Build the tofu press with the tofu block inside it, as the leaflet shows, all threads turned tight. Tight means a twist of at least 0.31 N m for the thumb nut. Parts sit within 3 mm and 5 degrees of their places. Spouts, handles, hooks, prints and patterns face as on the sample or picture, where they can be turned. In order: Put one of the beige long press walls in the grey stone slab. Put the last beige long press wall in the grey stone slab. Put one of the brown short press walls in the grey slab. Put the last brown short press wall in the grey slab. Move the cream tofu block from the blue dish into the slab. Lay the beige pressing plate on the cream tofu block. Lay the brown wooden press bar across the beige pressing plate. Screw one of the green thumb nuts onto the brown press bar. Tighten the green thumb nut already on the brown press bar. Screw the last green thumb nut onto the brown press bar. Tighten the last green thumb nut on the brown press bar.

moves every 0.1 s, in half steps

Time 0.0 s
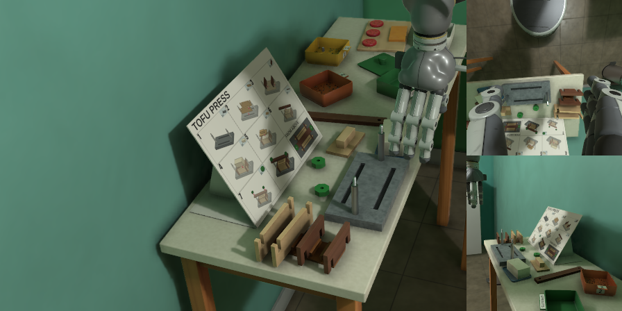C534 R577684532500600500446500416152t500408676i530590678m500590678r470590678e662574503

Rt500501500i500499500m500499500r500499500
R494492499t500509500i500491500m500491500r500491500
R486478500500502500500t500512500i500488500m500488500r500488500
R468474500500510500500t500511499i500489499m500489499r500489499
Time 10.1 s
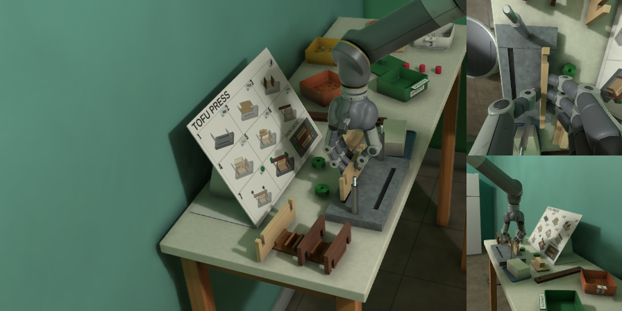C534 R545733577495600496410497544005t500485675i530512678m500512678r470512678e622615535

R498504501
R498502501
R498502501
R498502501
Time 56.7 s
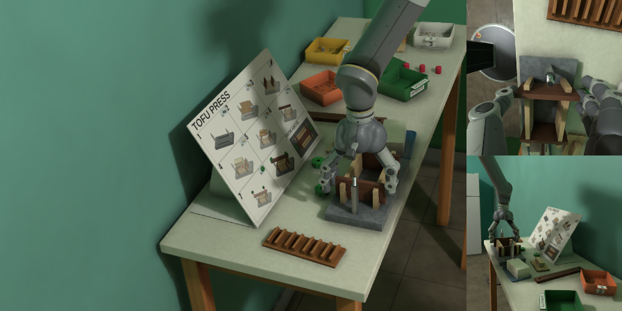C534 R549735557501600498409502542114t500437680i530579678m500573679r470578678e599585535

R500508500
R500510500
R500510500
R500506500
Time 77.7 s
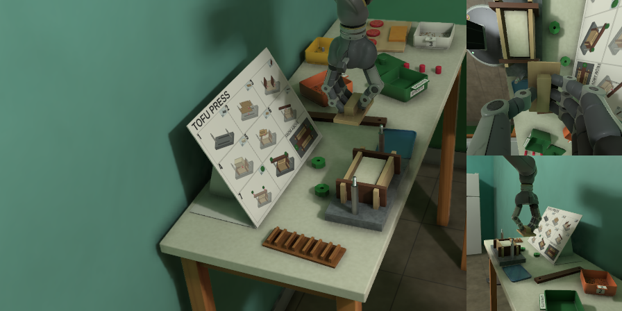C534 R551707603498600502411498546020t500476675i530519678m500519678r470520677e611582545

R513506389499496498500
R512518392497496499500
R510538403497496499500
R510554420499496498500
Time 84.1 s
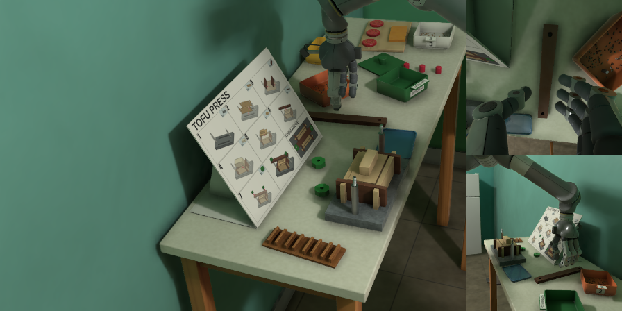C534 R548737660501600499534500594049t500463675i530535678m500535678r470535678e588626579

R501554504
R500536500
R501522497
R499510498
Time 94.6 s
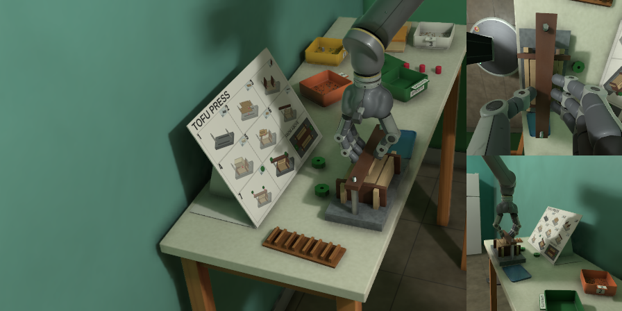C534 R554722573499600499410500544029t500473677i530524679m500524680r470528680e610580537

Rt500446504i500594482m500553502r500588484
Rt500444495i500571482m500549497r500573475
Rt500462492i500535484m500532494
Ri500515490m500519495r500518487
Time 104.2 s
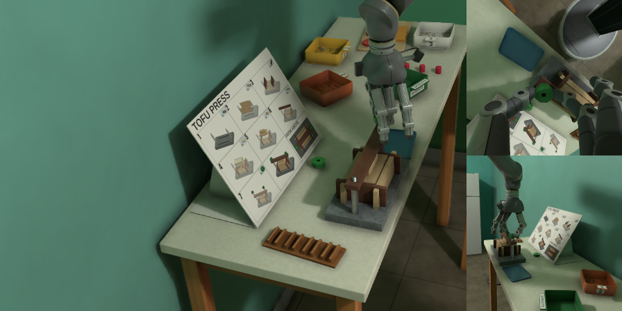C534 R567715598500600501519501402030t500472676i530594676m500525678r470594676e627581554

R500508500
R500508500
R500508500
R500510500
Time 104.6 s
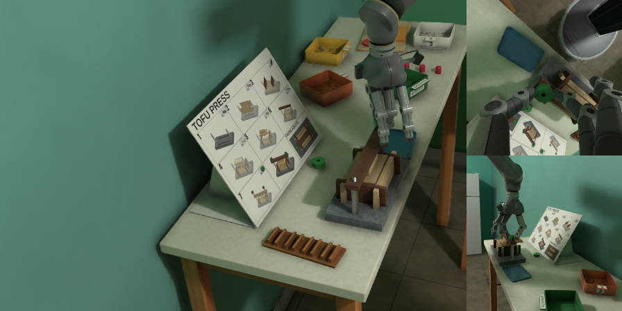C534 R567717598500600501519501402030t500472676i530594676m500525678r470594676e626581555

R499510498
R499506498
R500502500
R500500500
hold
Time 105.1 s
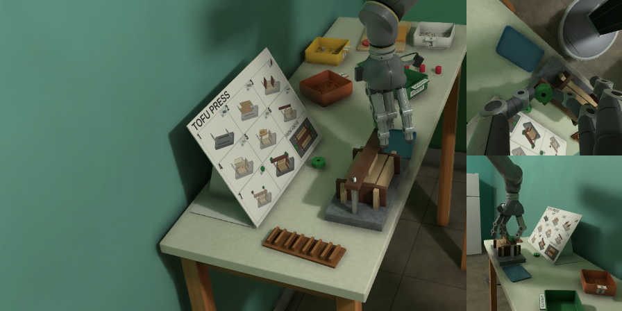C534 R567718598500600501519501402030t500471676i530594676m500524678r470594676e626582556

hold
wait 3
R500500500500544500500t500512496m500482494
R499500498500588500500t500513496m500481493
R499500498500602500500m500480493
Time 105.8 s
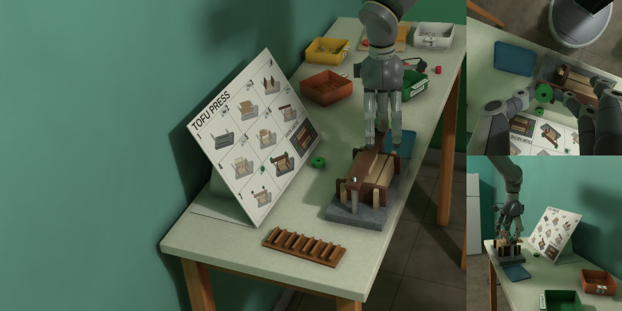C534 R567718598500600500477500403030t500472676i530594676m500524678r470594676e624581554

R501500497500602500500
R501500497501600502500
R499500498501602502500
R499500498500602500500
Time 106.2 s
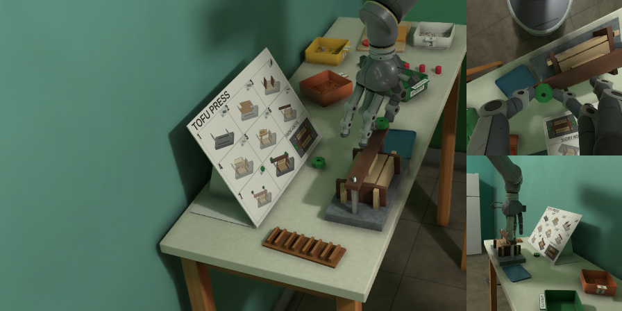C534 R566718598500600501421500439030t500472676i530594676m500524678r470594676e620581550

R499500498500602500500
R499500498500602500500
R498500497500602500500
R498500497500602500500
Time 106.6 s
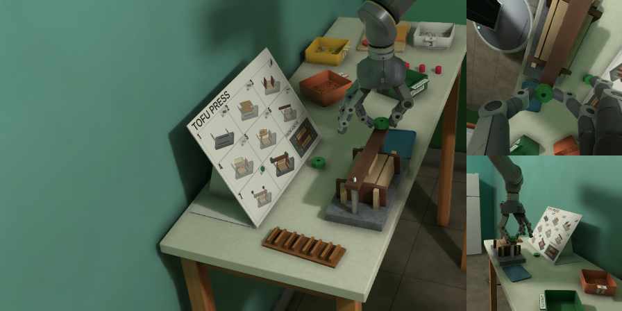C534 R566719598500600501403500523030t500472676i530594676m500524678r470594676e616581547

R498500497500600500500
R498500497500602500500
R499500498501602502500
R499500498501602502500
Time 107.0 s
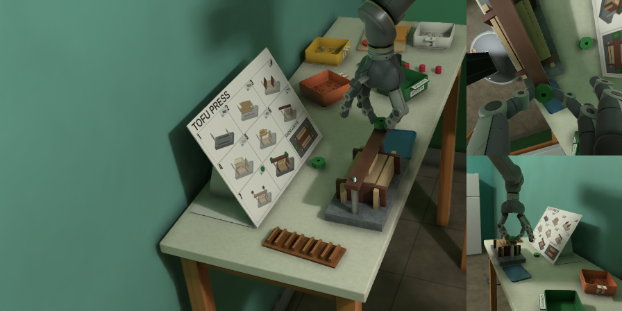C534 R566719598500600501447499585030t500472676i530594676m500524678r470594676e612581543

R498500497498602501500
R497500499498602501500
R497500499500602500500
R497500499501602502500
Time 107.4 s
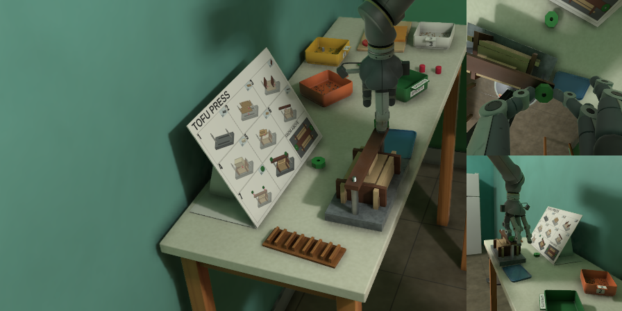C534 R566719598500600500522500597030t500472676i530594676m500525678r470594676e608581540

R497500499501602502500
R497500499500600500500
R497500499500600500500
R497500499500602500500
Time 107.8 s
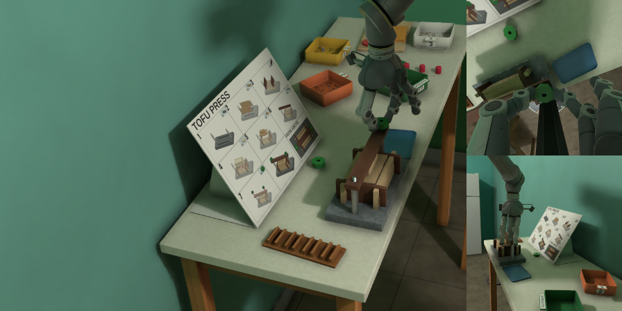C534 R566719598500600500579500562030t500472675i530594676m500525678r470594676e604582536

R499500498500602500500
R500500500500602500500
R500500500501602502500
R499500498501602502500
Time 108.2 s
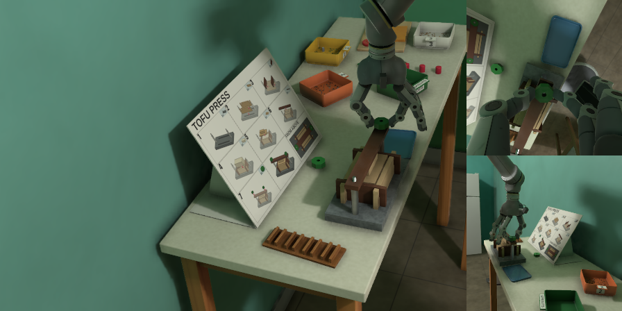C534 R567719598500600501598500478030t500472676i530594676m500525678r470594676e598584531

R500500500500602500500
R500500500500602500500
R499500498500594500500
R499500498500558500500
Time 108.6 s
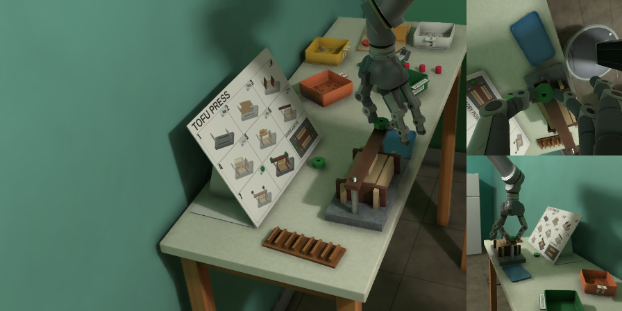C534 R567719598500600500559500420030t500472676i530594676m500525678r470594676e591587525

hold
R500500500
hold
Rt500509497m500484495
Rt500503499m500495498
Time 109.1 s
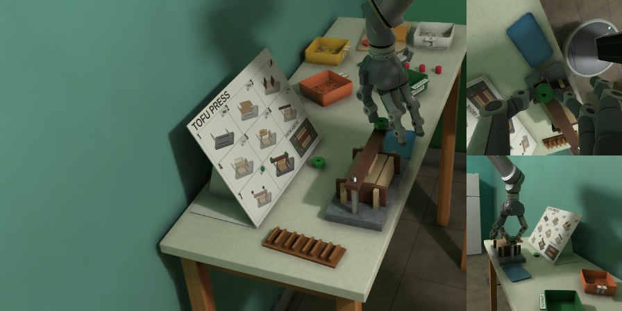C534 R567719598500600500557500418030t500472676i530594676m500525678r470594676e590588524

R500500500500498500500t500499500m500501500
Rt500498500m500502500
R500500500500492500500t500497500m500503500
R500500500500454500500t500496500m500504500
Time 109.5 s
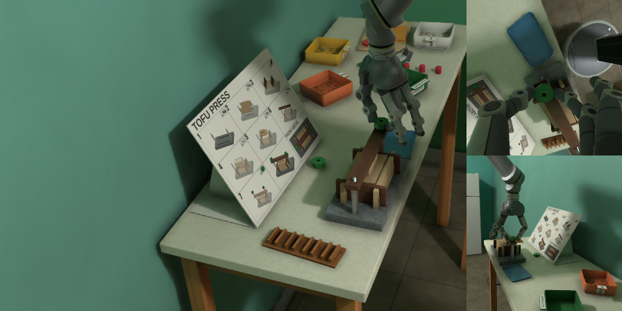C534 R567719598500600500559500419035t500470676i530594676m500528678r470594676e591588525

R500500500500416500500t500492500i500515492m500508500r500514493
R503500501500396500500t500494500i500517491r500517491
R503500501500392500500i500517490r500520488
R500500500498392501500t500498500i500516489r500514490
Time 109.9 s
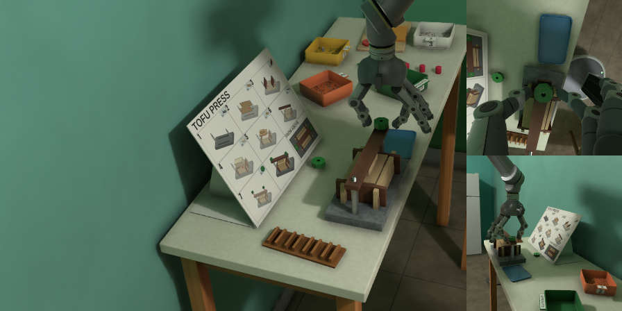C534 R567719598500600500598500480049t500463676i530610668m500535678r470610667e597584530

R500500500498392501500i500513490r500511492
R500500500500392500500i500509492r500508494
R500500500500392500500i500505496
R500500500500394500500r500504497
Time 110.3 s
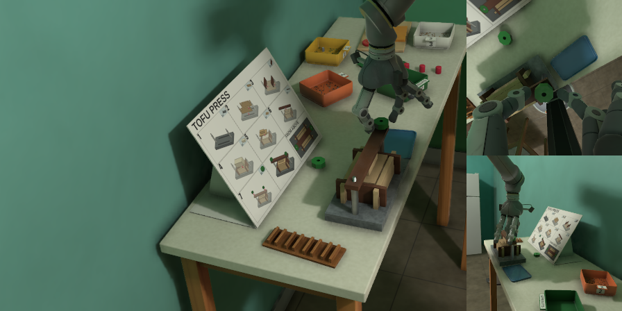C534 R567719598500600500581500559050t500462676i530623658m500535678r470622659e603582536

R500500500500394500500
R500500500500392500500
R502500499500392500500
R500500500498394501500
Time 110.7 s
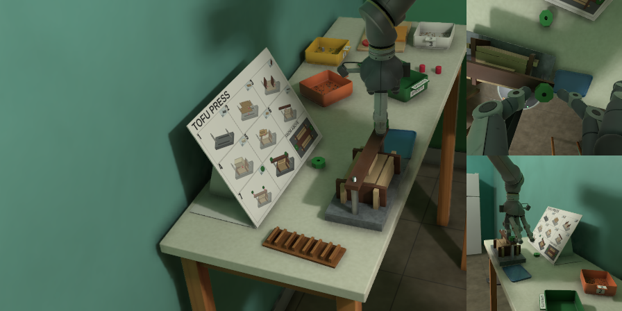C534 R567719598500600501522499598050t500462676i530625657m500535678r470625657e608581540

R500500500498394501500
R500498500500392500500
R502498499500392500500
R502500499500394500500
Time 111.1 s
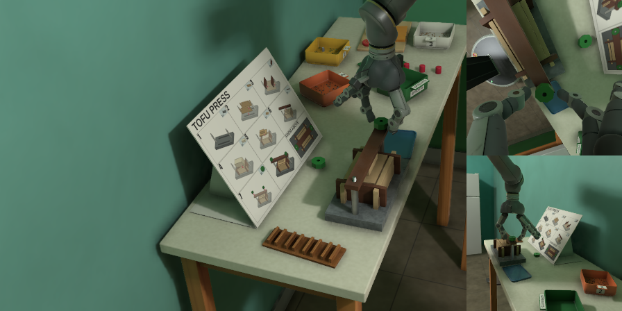C534 R567719598500600500435500576050t500462676i530625657m500535678r470625657e613581544

R500502500500394500500
R500502500500392500500
R500500500500392500500
R500500500500394500500
